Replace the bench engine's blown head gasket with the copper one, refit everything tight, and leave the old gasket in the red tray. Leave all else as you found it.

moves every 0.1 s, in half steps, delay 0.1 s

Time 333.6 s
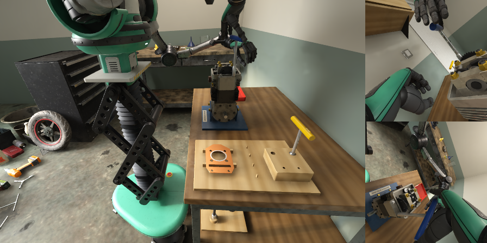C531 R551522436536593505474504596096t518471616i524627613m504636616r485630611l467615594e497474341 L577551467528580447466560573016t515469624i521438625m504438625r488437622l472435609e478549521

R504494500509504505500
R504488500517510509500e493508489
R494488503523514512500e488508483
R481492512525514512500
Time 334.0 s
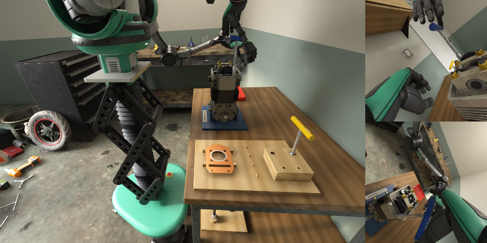C531 R551521437532594512479494598096t518471615i524627613m504635616r485630611l467615594e496475339 L577552467527580447466560573016t515469624i521438625m504438625r488437622l472435609e478549521

R477490532527514514500
R486486545525514514500
R519486534521510510500
R552490515515508507500
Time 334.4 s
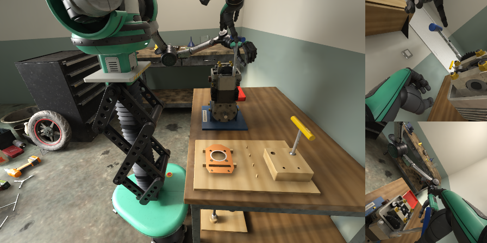C531 R548519443525594524489478597096t518471615i524628613m504635616r485630611l467615594e495477337 L576551467528580447466560573016t515469624i521438625m504438625r488437622l472435609e478549521

R576496517509504505500
R579498535504502502500e542508561
R562500563t498498498
R534498583
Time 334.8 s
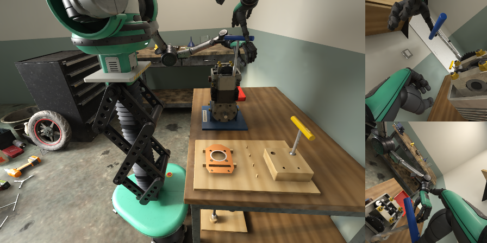C531 R563518450523593529492472596096t518470615i524628613m504635616r485630611l467615594e504481349 L577551467528580447466559573016t515469624i521438625m504438625r488437622l472435609e478549521

R492500591
R457498582e513476537 Le500502500
R426496553t505500501e496466502
R416496522t505501501e486462481
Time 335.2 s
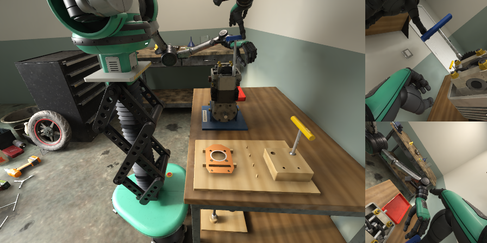C531 R557518466524593528492473596096t517469614i524628613m504635616r485630611l467615594e507477357 L577552468527580447466560573016t515469624i521438625m504438625r488437622l472435609e478549521

R438498504t505501501
Rt505499499
Rt498500500
Rt496499500
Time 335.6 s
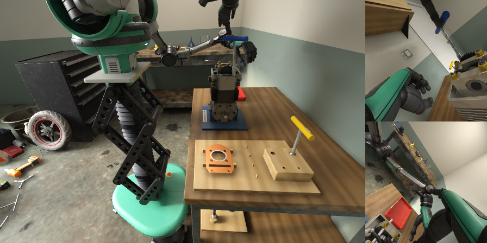C531 R549518466524593529492473596096t522470615i524628613m504635616r485630611l467615594e505474354 L576551467528580447466560573016t515469624i521438625m504438625r488437622l472435609e478549521

Rt495500500
hold
R498500498
R480498480
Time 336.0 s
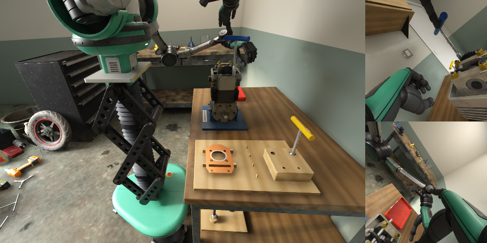C531 R550518467524593529492473596096t517470615i524628613m504635616r485630611l467615594e505474354 L577551467528580447466560573016t515469624i521438625m504438625r488437622l472435609e478549521

R455498452
R457496424
R480498409t500499499e455510426
R520500412e467520447
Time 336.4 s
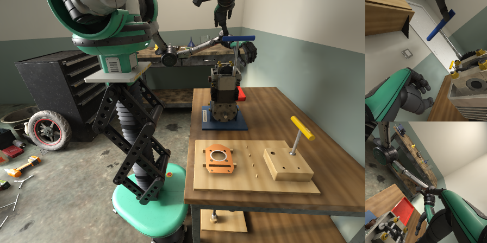C531 R543517454524593529492472596096t517470615i524628613m504635616r485630611l467615594e498474342 L576551468528580447466560573016t515469624i521438625m504438625r488437622l472435609e478549521

R554500427
R581502461
R592502498
R582500537
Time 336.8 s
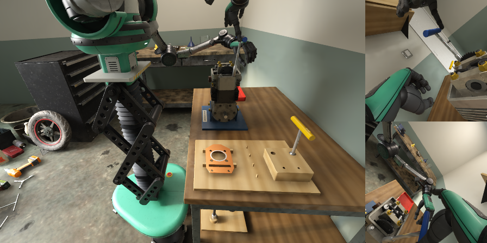C531 R554517444524593529492472596096t517470614i524628613m504635616r485630611l467615594e497479339 L576551467528580447466559573016t515469624i521438625m504438625r488437622l472435609e478549520

R562498567e547500578
R526498586e537488573
R490498591t502500500e528482562
R453496577t505500500e511474533
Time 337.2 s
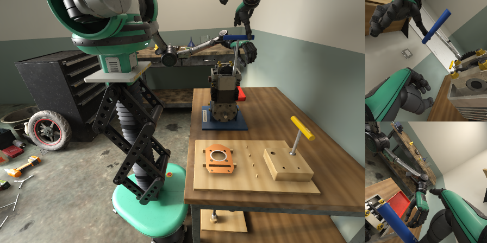C531 R564517460523593529492473596096t517469614i524628613m504635616r485630611l467615594e507479356 L577551468528580447466560573016t515469624i521438625m504438625r488437622l472435609e478549521

R424498553t505500501e496470502
R411496514t505501501e481464472
R411498476t505499500e469466449
R432498440t503497497e459482429
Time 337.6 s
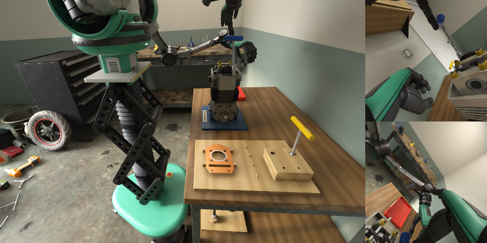C531 R550517465524593528492473596096t523471616i524628613m504635616r485630611l467615594e506474355 L577552468527580447466560573016t515469624i521438625m504438625r488437622l472435609e478549521

R458500417t500497497e455504422
R498500412t493497498e462526433
R535500417t492500500e474532454
R569500442t492500500e499532490
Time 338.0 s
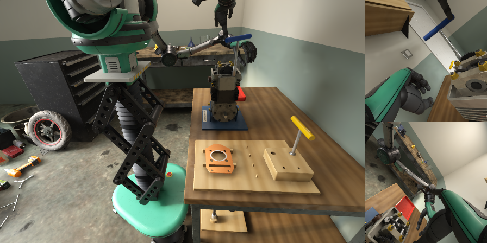C531 R544517450525592529492472596096t521469614i524628613m504635616r485630611l467615594e497473341 L576551467528580447466560573016t515469624i521438625m504438625r488437622l472435609e478549521

R588500472t496500500e520526520
R590502514t499500500e539518551
R579502547t501500500e549510574
R547498576e543498576
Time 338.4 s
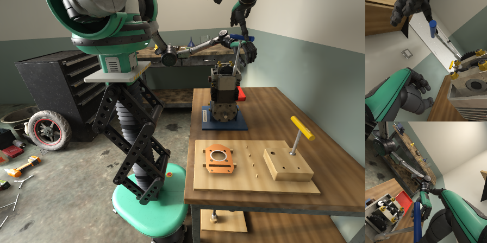C531 R562517448524593529492472596096t517469614i524628613m504635616r485630611l467615594e502479347 L577552467527580447466559573016t515469624i521438625m504438625r488437622l472435609e478549521

R512496589t501500500e535490571
R472496587e518482547
R440498570t504500500e506474524
R417498536t505500500e489464489
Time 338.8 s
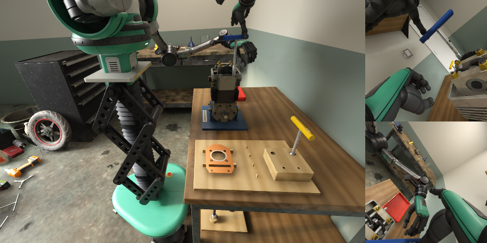C531 R559517465524593528492473596096t518469614i524628613m504635616r485630611l467615594e507476357 L577551468527580447466560573016t515469624i521438625m504438625r488437622l472435609e478549521

R410498500t505500500e477462464
R420498459t505500500e464472439
R440498431t505500500e455490422
R476498414t505500500e457512426
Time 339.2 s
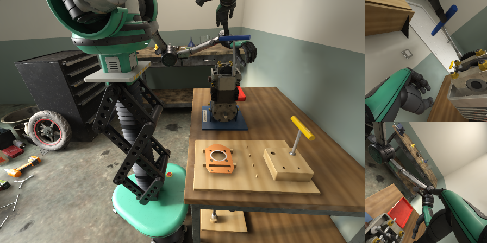C531 R544517459525593529492472596096t524469614i524628613m504635616r485630611l467615594e500470346 L577551468528580447466560573016t515469624i521438625m504438625r488437622l472435609e478549521

R512502409t494500500e464528439
R551502425t490500500e483536465
R580502451t492500500e506532499
R589500490
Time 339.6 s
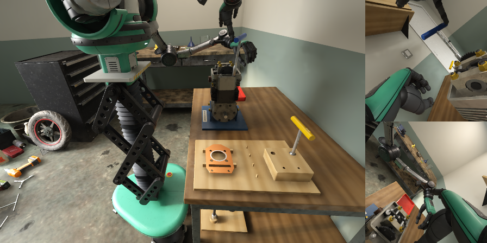C531 R551517445524593529492472596096t518470614i524628613m504635616r485630611l467615594e496476339 L576551467528580447466560573016t515469624i521438625m504438625r488437622l472435609e478549521

R587500526
R564498563
R536498585e539494577
R496498589e528484562
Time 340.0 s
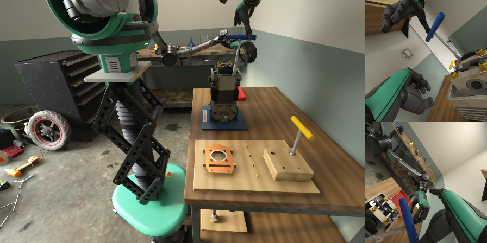C531 R564517452523593529492472596096t517469614i524628613m504635616r485630611l467615594e503479348 L577551467528580447466559573016t515469624i521438625m504438625r488437622l472435609e478549521

R459498582t499500500e514474541
R429498555t499500499e497466506
R412498524t503500499e484460481
R417496491t505500500e474464460
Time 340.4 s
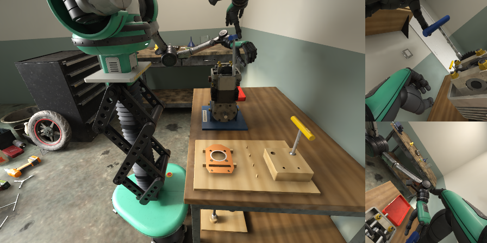C531 R553517466524593528492473596096t516469613i524628613m504635616r485630611l467615594e505472355 L577551468528580447466560573016t515469624i521438625m504438625r488437622l472435609e478549521

R433500472t505501501
R459498468t505500501
R477498472t498500500
R489490487t496500500
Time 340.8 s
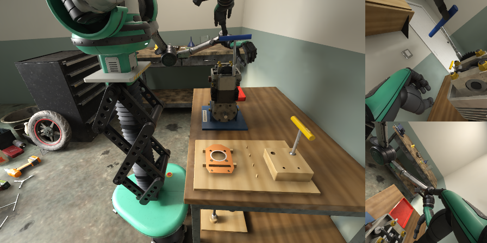C531 R543517460524593529492472596096t521470615i524628613m504635616r485630611l467615594e501469348 L576551467528580447466560573016t515469624i521438625m504438625r488437622l472435609e478549521

R494476503
R497460508498508502500t498499500
R502452500496520502500e481436508
R505462488490538503500e463396517
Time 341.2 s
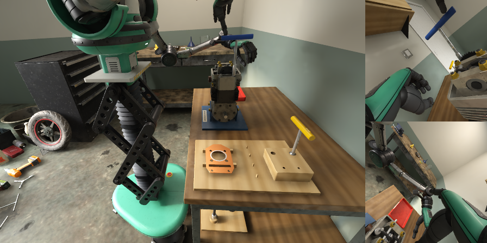C531 R543510460525593526498474596096t518473617i524628613m504635616r485630611l467615594e499463348 L577551467527580447466560573016t515469624i521438625m504438625r488437622l472435609e478549521

R508484479486556503500e442358543
R510500475484568503500e421336581
R512504473484572503500e415354604
R516504472482572506500e433400598
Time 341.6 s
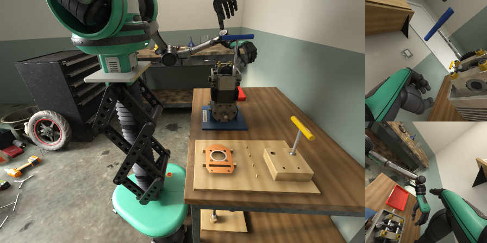C531 R545509455529596505539484591096t518474617i524628613m504635616r485630611l467615594e485434361 L577551467527580447466560573016t515469624i521438625m504438625r488437622l472435609e478549521

R517506470482574506500e468452573
R519506470484574503500e500488548
R521506468484574501500e523510536
R519508470482572504500e539524537
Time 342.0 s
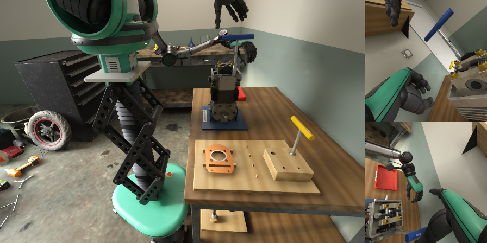C531 R549510448522596481579494562096t518473617i524628613m504635616r485630611l467615594e483429372 L577551467528580447466560573016t515469624i521438625m504438625r488437622l472435609e478549521

R518508472482572506500e548534538
R518508472482572506500e552542541
R517510470482572506500e550544548
R514508475484560505500e542542540
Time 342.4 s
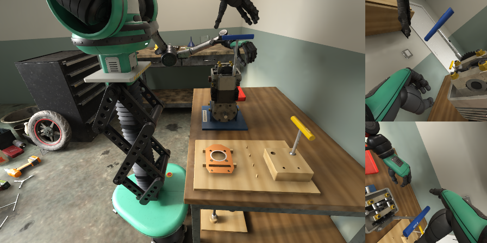C531 R552512441505593463599502517096t517473617i524628613m504635616r485630611l467615594e492436380 L576551468528580447466560573016t515469624i521438625m504438625r488437622l472435609e478549521

R509506483490540505500e529530530
R503504492494520503500e515518515
R500500496e505506508
hold
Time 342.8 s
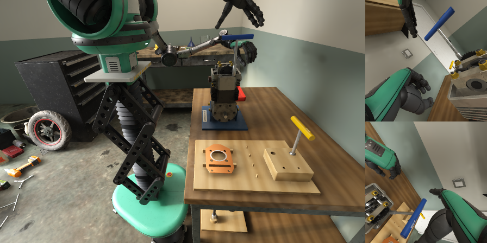C531 R553512439495591458600504498096t517473617i524628613m504635616r485630611l467615594e496440384 L577551467527580447466560573016t515469624i521438625m504438625r488437622l472435609e478549521

hold
hold
Rt498504502i499494504
Rt498506503i498490506
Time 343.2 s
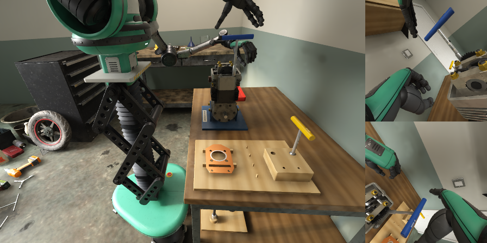C531 R553512439496591458600504498096t517473616i524627613m504635616r485630611l467615594e496440384 L577551467528580447466560573016t515469624i521438625m504438625r488437622l472435609e478549521

hold
Ri499497502
hold
hold
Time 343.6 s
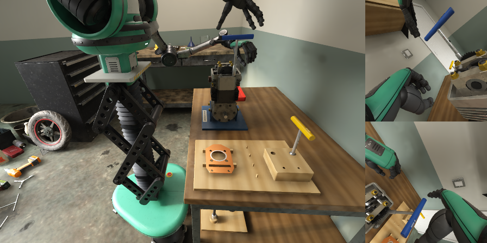C531 R552512438495591458600504498096t516478619i522615620m504635616r485630611l467615594e496440384 L577551467528580447466560573016t515469624i521438625m504438625r488437622l472435609e478549521

hold
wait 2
R501512506500506500500
R499526510500512500500e516520519
R499534508500512500500e521528514
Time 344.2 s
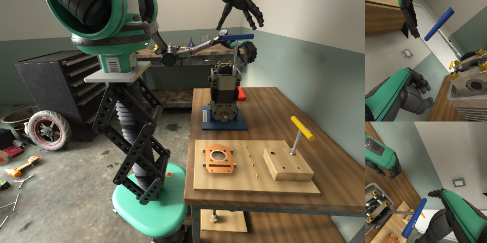C531 R552515439494591458600504494096t516478619i522617619m504635616r485630611l467615594e497442386 L576551467528580447466560573016t515469624i521438625m504438625r488437622l472435609e478549521

R500530500500508500500e520526502
R499526494e514518497
R497520490
R497512492
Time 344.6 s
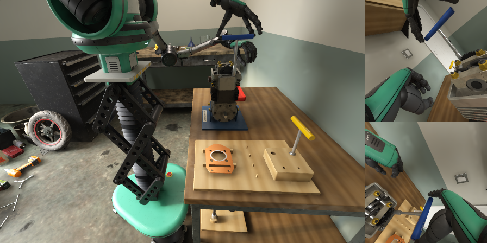C531 R552520439492591459599504491096t516478619i522617619m504635616r485630611l467615594e500446386 L577551468527580447466560573016t515469624i521438625m504438625r488437622l472435609e478549521

hold
R500500500
hold
hold
Rt500509504m500487506
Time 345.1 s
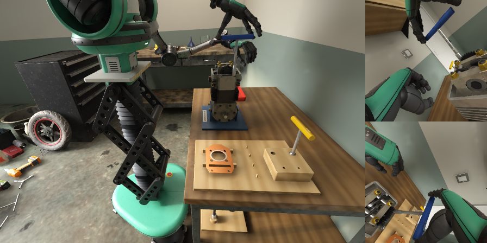C531 R552521439492591459599504491096t516478619i522617619m504635616r485630611l467615594e500446385 L577551468527580447466560573016t515469624i521438625m504438625r488437622l472435609e478549521

Rt499523505m500480510
Rt500522504m500480508
Rt500520501m500484505
Rt500515500m501479506
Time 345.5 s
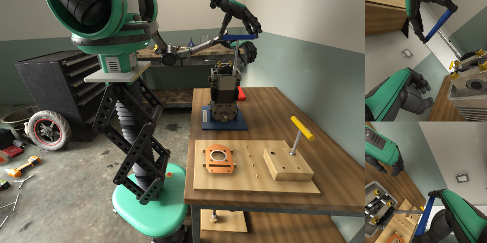C531 R552521438492591459599504491096t516493622i522617619m503623623r485630611l467615594e500446385 L577551467527580447466560573016t515469624i521438625m504438625r488437622l472435609e478549521

Rt502514501
Rt503513501
Rt504514502m501481506
Rt503514502m501483505
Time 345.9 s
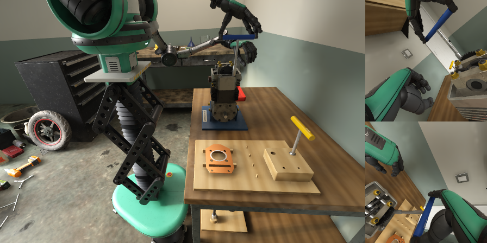C531 R552521438493591459600504491096t521492621i522617619m503621624r485630611l467615594e500446385 L577551467527580447466560573016t515469624i521438625m504438625r488437622l472435609e478549521

Rt502514502m502484505
hold
hold
R496500500500500498500
R494500501500496496500
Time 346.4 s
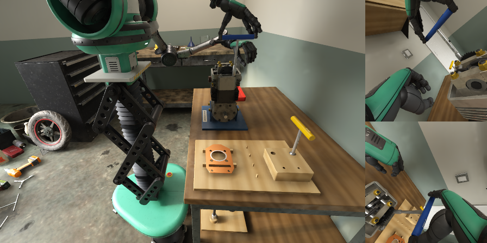C531 R552521439493591459600504491096t524492621i522617619m503620624r485630611l467615594e500446386 L577551467528580447466560573016t515469624i521438625m504438625r488437622l472435609e478549521

R494500499500478498500
R494500497500456500500
R493500495500442500500
R493500493500438500500e486492433
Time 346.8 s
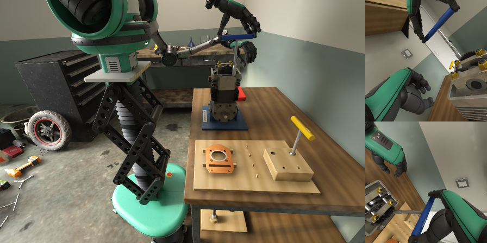C531 R551521438502591458599502511096t525492621i522617619m503620624r485630611l467615594e499444378 L577551468528580447466560573016t515469624i521438625m504438625r488437622l472435609e478549521

R495500492500438500500e484496431
R497500492500438500500e486502429
R497500492500440502500e487510427
R497500492500440502500e486514429
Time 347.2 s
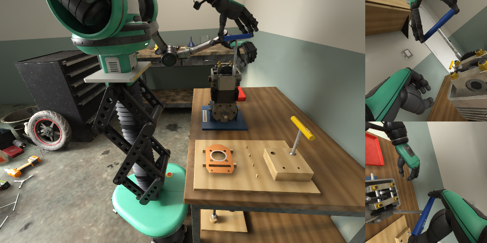C531 R551521437520591463586502551096t525492621i522617619m503620624r485630611l467615594e496444364 L577551467528580447466560573016t515469624i521438625m504438625r488437622l472435609e478549521

R497502492500440502500e486520431
R497502492500440500500e486524435
R499502490500440500500e486526439
R501502490500440502500
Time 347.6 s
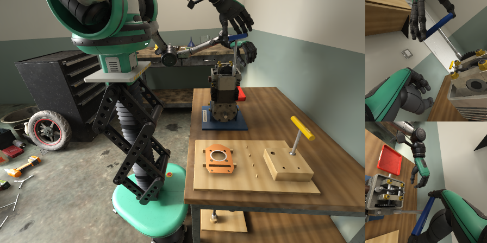C531 R551521436532591473562502579096t525492621i522617619m503620624r485630611l467615594e494447354 L577551467528580447466560573016t515469624i521438625m504438625r488437622l472435609e478549521

R503502490498438502500
R505502491498438500500t498511502
R505502493498438500500
R505502493500440500500t497511501
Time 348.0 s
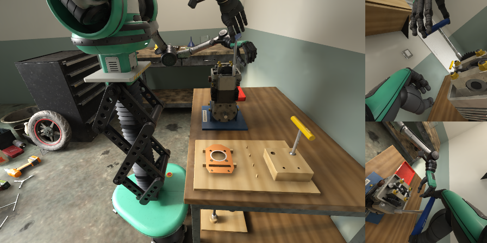C531 R552521435541591490519502598096t524495622i522617619m504617625r485630611l467615594e492457342 L576551467528580447466560573016t515469624i521438625m504438625r488437622l472435609e478549521

R505500493500438500500t496512501
R505500493498438500500t493512501
R505500493498438500500
R506500495498438500500
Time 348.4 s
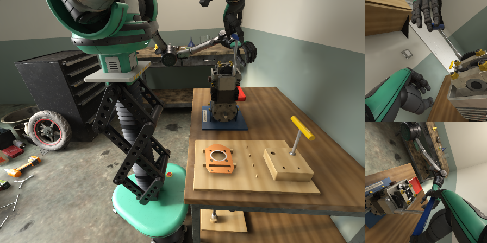C531 R553521435542591506482502598096t521495622i522617619m504618625r485630611l467615594e494468339 L577551467528580447466560573016t515469624i521438625m504438625r488437622l472435609e478549521

R506500497500438500500e526536524
R506500497500442500500
R504500498500462500500
R502498500
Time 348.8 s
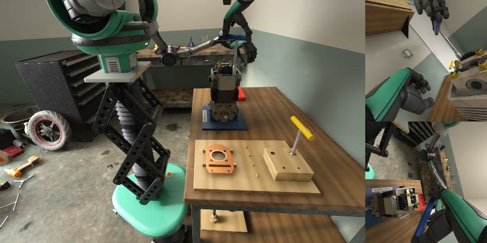C531 R554521435535591523444501583096t518493622i522617619m504619625r485630611l467615594e499476342 L577552467527580447466560573016t515469624i521438625m504438625r488437622l472435609e478549521

R500498500498498498500
hold
hold
R500496500
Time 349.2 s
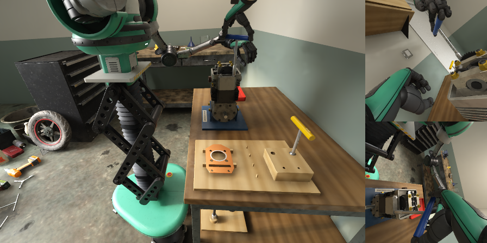C531 R554521435534591525438502578096t519492621i522617619m504621624r485630611l467615594e500477344 L577551467528580447466560573016t515469624i521438625m504438625r488437622l472435609e478549521

R502494500
R500488500
R500484498
R498476498
